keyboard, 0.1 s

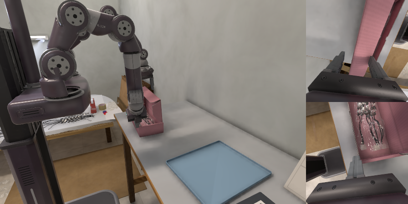R -100 427 831, -7 88 47, 96 -8 28, 0. L -53 305 1090, 8 100 3, -93 9 -36, 73. Base. Camera 503, -1 34 94, 100 3 0

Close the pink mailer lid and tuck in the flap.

L> f1 x1
